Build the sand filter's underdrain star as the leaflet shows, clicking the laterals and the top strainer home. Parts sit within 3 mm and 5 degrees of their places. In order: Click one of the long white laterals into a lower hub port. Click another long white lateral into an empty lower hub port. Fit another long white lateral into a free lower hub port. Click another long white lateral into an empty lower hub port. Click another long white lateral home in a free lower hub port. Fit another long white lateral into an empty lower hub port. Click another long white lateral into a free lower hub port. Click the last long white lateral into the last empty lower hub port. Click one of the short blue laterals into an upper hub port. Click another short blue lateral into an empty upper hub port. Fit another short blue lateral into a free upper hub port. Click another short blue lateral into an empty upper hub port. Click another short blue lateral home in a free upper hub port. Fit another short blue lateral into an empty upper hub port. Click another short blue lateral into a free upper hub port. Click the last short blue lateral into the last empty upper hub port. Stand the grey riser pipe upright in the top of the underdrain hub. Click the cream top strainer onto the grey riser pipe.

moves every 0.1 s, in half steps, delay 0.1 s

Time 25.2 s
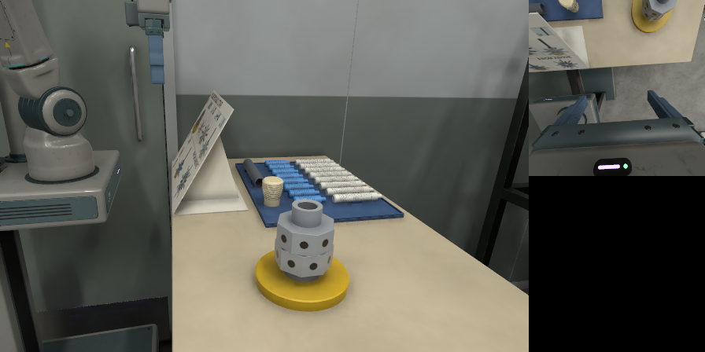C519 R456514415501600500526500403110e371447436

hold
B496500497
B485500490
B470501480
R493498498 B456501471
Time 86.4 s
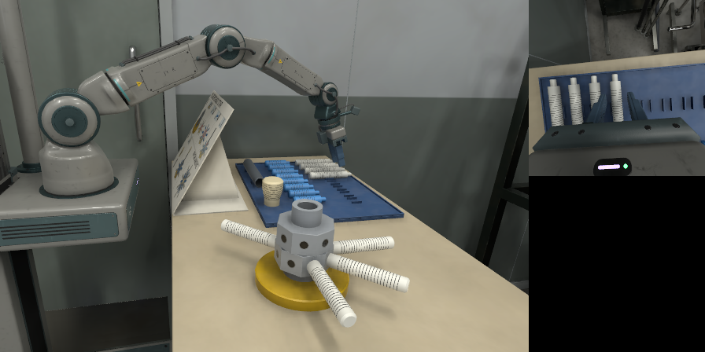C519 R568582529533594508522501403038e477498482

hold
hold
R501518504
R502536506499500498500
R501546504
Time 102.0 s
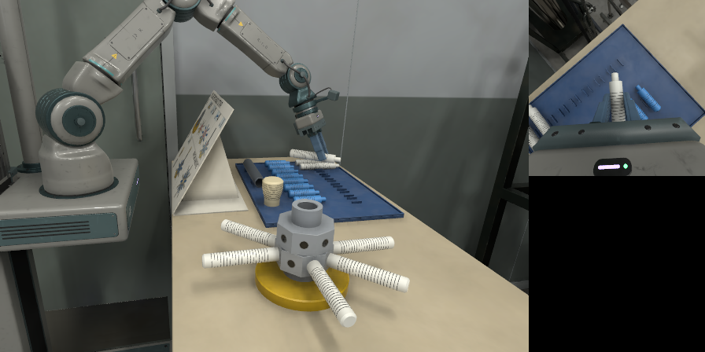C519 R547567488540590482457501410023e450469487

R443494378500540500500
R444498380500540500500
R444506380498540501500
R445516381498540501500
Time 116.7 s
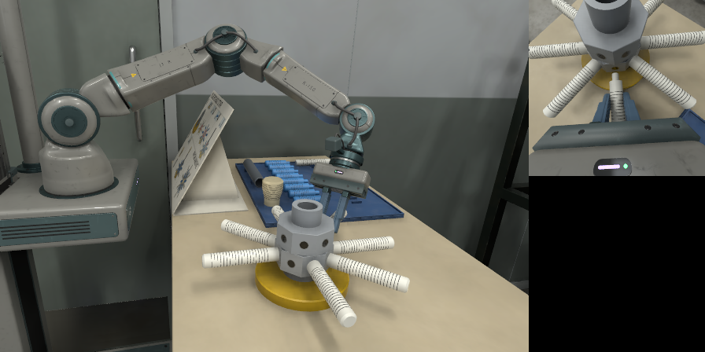C519 R538583412474585455414500551023e481500475

R493500490
R493500490
R495500489
R495498489
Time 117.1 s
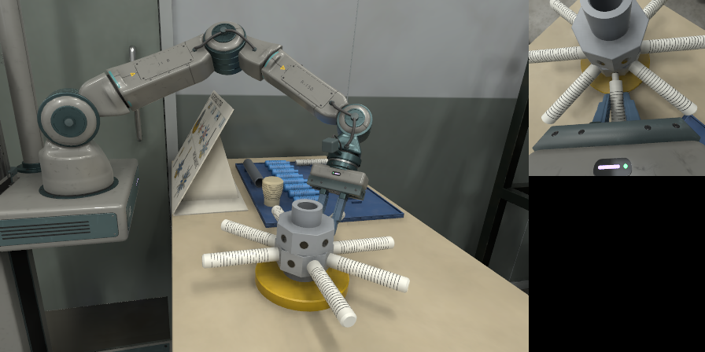C519 R536584410474586455414500551023e481499474

R493500490
R493500490
R493500490
R493500490
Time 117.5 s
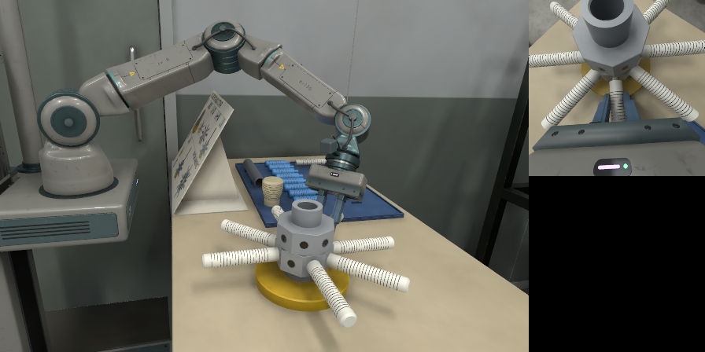C519 R535583408474586455414500551023e481498473

R495500489
R495500489
R492500486
R490500483
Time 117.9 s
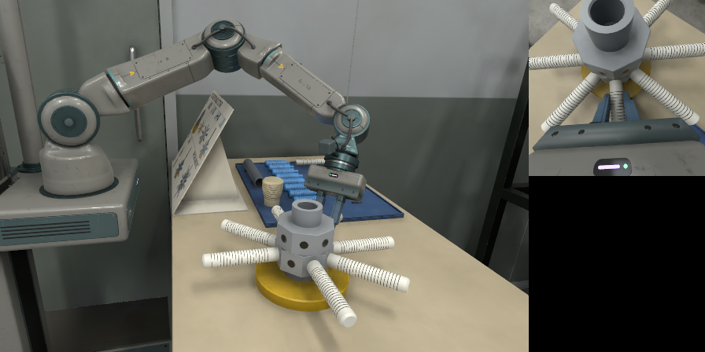C519 R534583407474586456414500551023e480498473

R487500479
R484500475498502501500
R483500473
R499500498498500501500 B500500500
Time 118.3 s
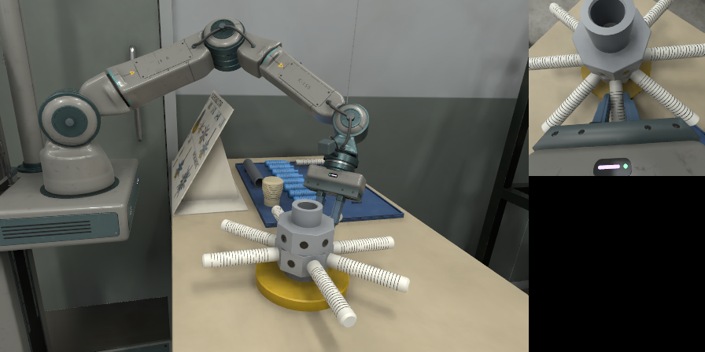C519 R534583407475586456414501550023e480497473

hold
hold
hold
hold
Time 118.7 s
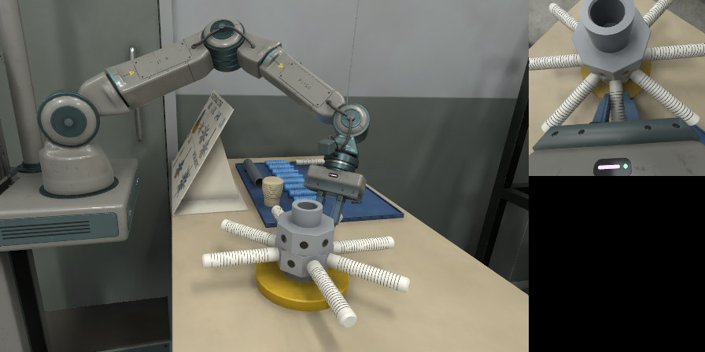C519 R534583407475586456414500551023e480497472

R498500497
R499500498
R501500502
R501500504
R502500506498500501500
hold
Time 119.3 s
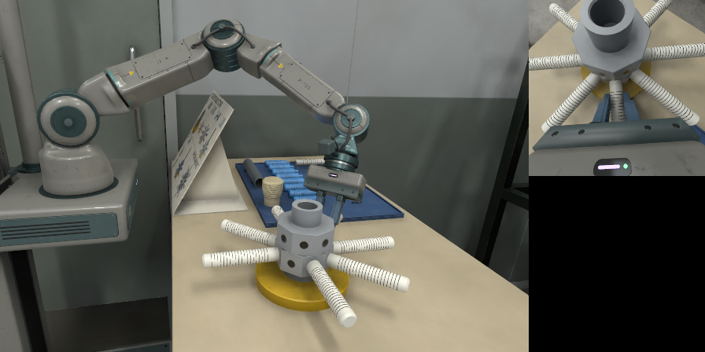C519 R534583407475586456414501551023e480497473

hold
R500500500 B500500500
hold
hold
hold
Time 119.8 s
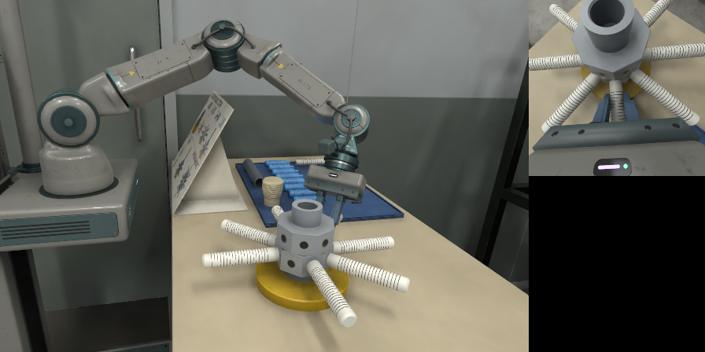C519 R534583407474586456414501551023e480497473

R501500502500500500515
hold
hold
hold
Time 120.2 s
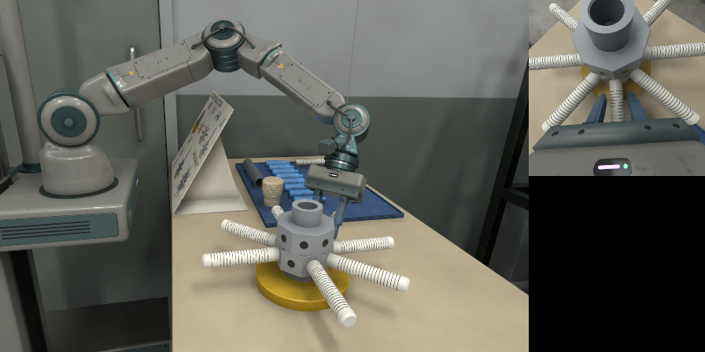C519 R534583407474586456414501551038e480497473

R500494500
R501474502
R501458504
R500454503
R501464502
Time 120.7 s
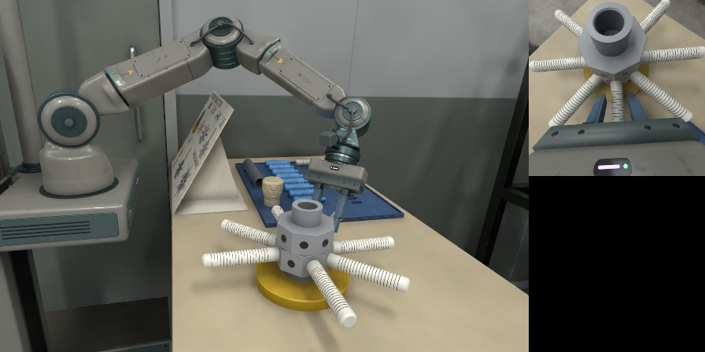C519 R534579408474586456414501551038e479495473

hold
R500498500
R500496500
R500490500
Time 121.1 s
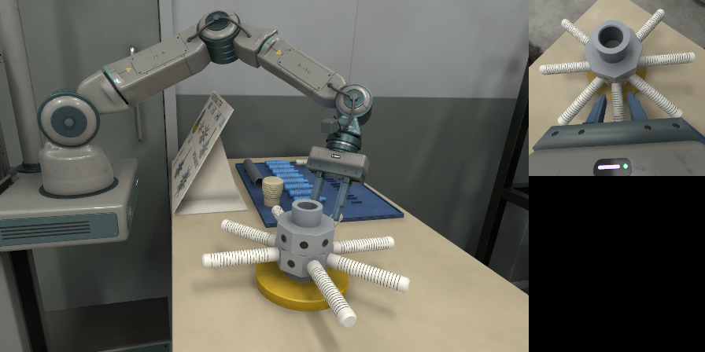C519 R535574408474586456414501551038e478493473

R500490500
hold
hold
hold
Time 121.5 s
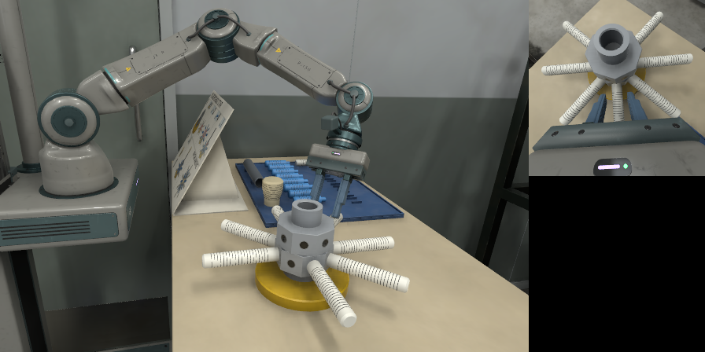C519 R535573408474586456414501551038e478492473

hold
R499496498
R499486498e500488500
R500470500e501472502
R500456500e500458500
R500452500e499454498
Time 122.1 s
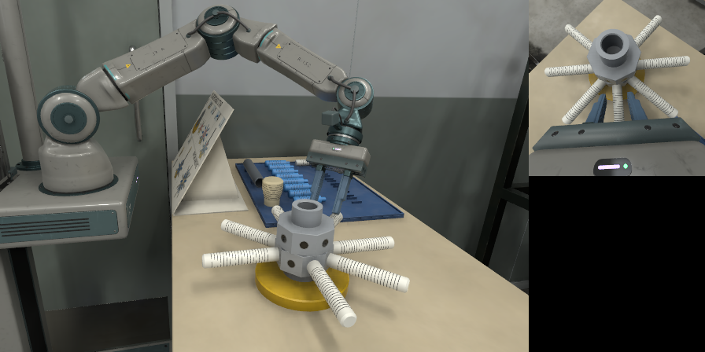C519 R535570408474586456414501551038e478489473

R500454500e500456500
R500462500e503460500
R498478501e503474500
Re503492500
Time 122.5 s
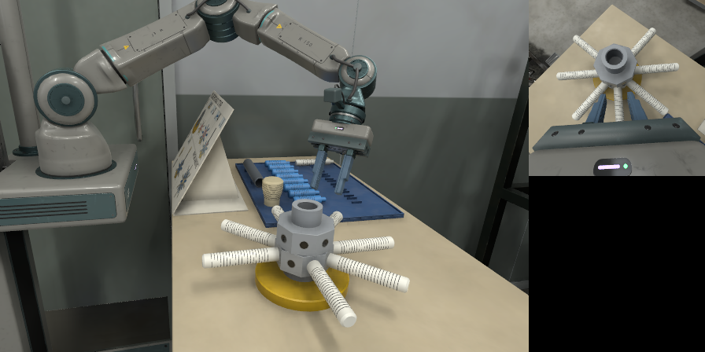C519 R535559408474586456414501551038e478480473

hold
hold
hold
R502500503500498500500
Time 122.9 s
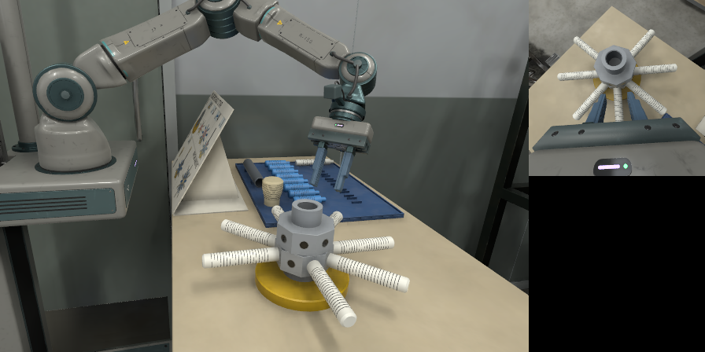C519 R534559408474586456414501551038e478479473

R506502525500490500500
R511502552498478501500
R516504583498466501500
R522506605500456500500
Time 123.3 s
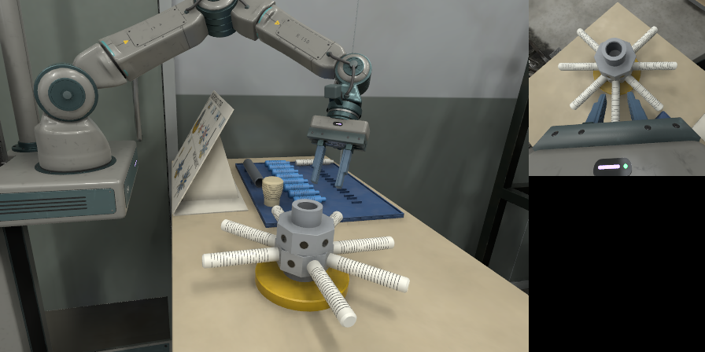C519 R536559415479585452409500541038e476478477

R523508617500450500500
R524508621500450500500
R525508623500450500500
R527508622501448502500
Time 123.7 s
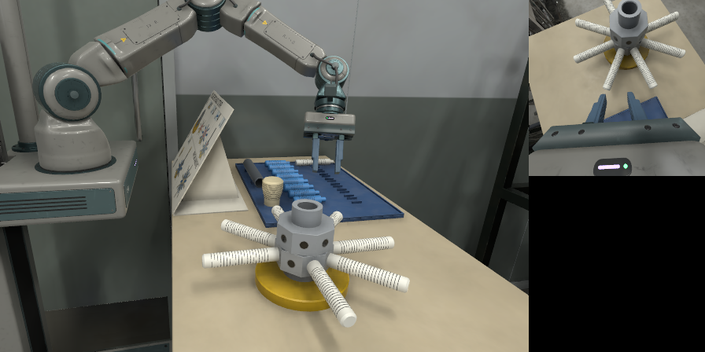C519 R540561437495585448401500511038e467474490

R526508620501448502500
R525508623500450500500
R527510624500450500500
R527510624500450500500
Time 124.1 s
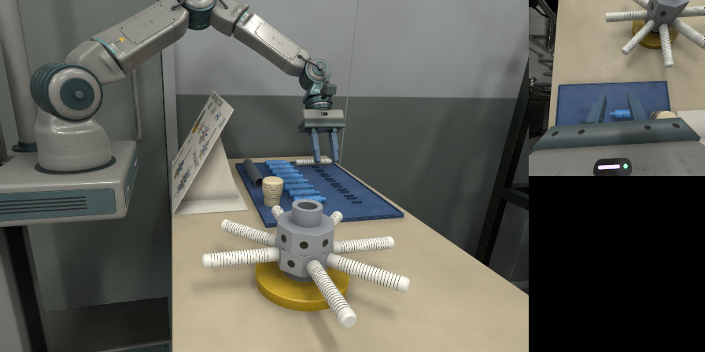C519 R545563467516585450405500468038e459473499

R524510624500450500500
R524510624500450500500
R526512627502448499500
R525514626502448499500
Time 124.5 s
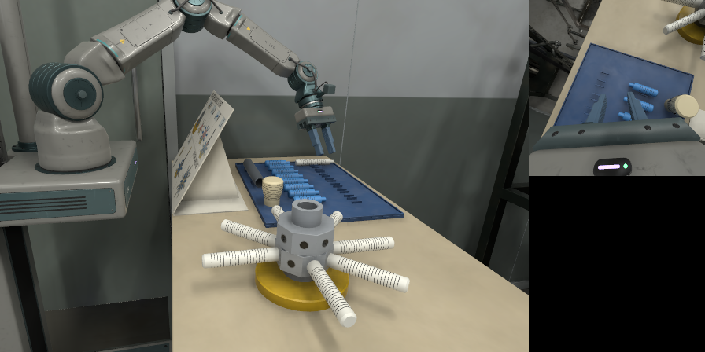C519 R550565494533585459423499436038e454475505

R522516625500450500500
R522516625500450500500
R524516624500448500500
R523518622501448502500
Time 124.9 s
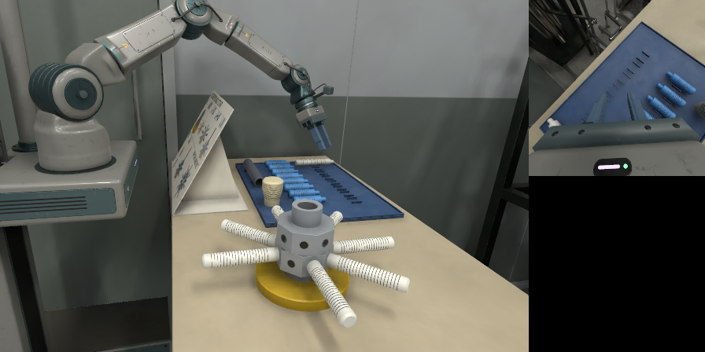C519 R554568522546585475453499412038e453479509

R521518621503450500500
R519522617502450499500
R517524611502450499500
R516526600502452499500
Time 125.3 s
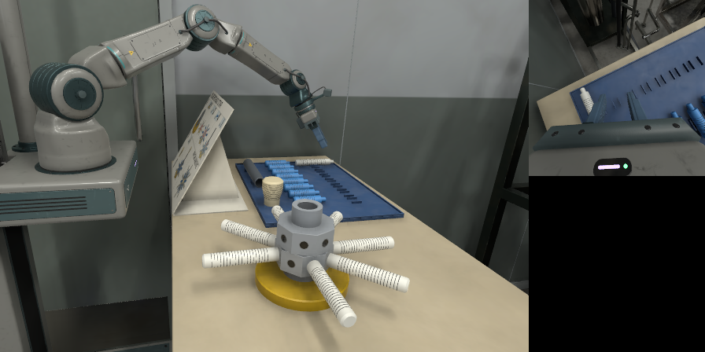C519 R558572548552585493489499401038e457487510

R512526578500458500500
R509526556501464502500
R505524534503474500500
R502522513502484499500
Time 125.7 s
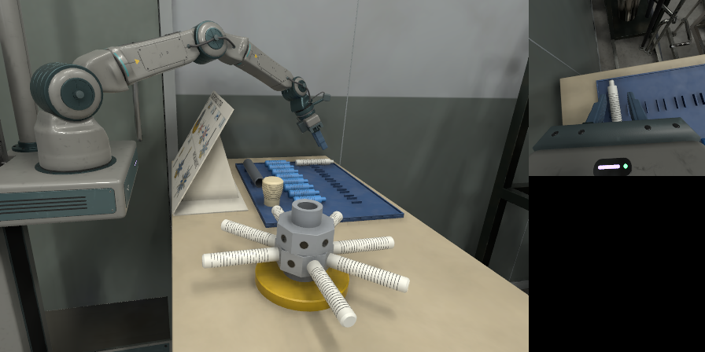C519 R560577563552585509518499402038e463496510

R499524506
R498522501
R500514500
R500506497
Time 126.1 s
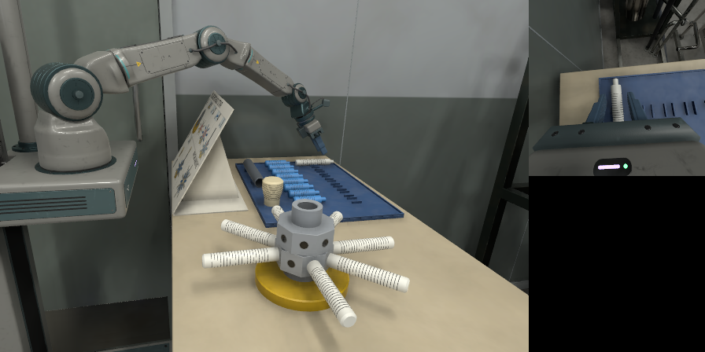C519 R560582564552585511522499403038e464499509

hold
hold
hold
R500516503
R501534504
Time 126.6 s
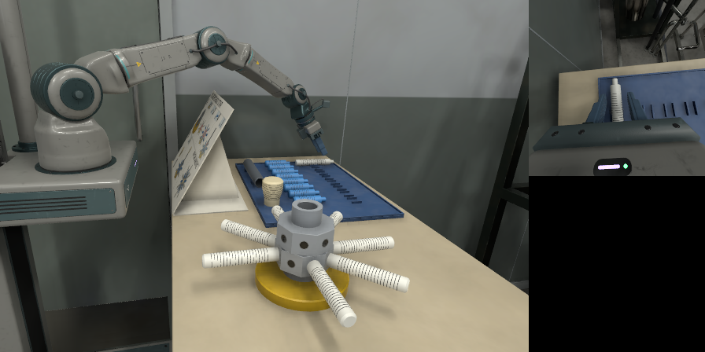C519 R560583564552585511522500402038e464499509

R502542503
R501536502
R499528498
R499520498
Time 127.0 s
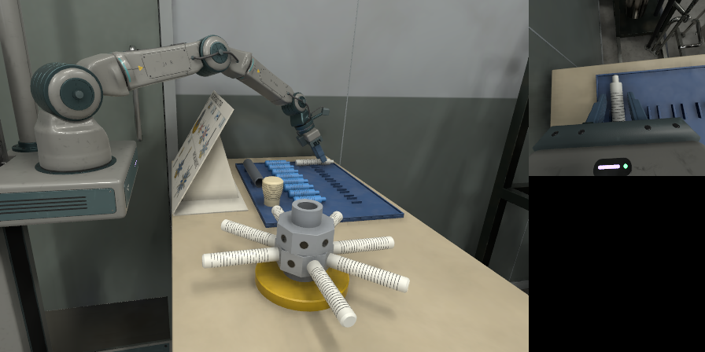C519 R560590565552585511522500402038e466505510

R500510500
hold
hold
R499500498500500500462
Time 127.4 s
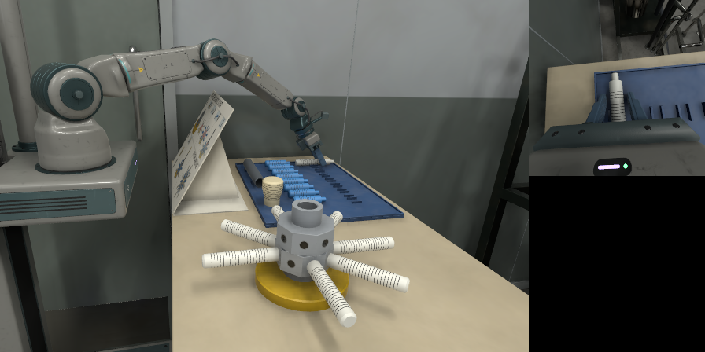C519 R560593565552585511522500402038e466507511

hold
hold
hold
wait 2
R500480500
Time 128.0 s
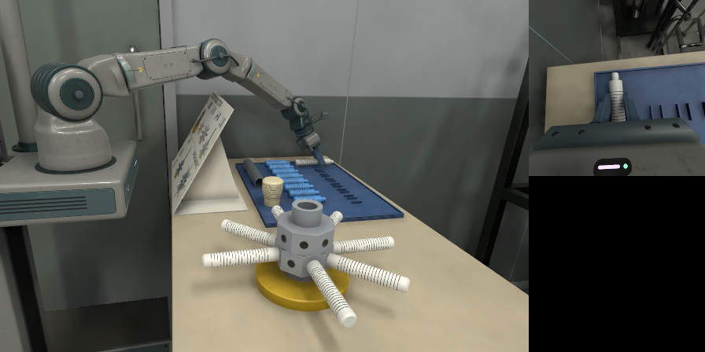C519 R560593565552585511522500402023e466506511

R500460497500498500500
R493448480500496500500
R487450458500494500500
R477448428501490502500
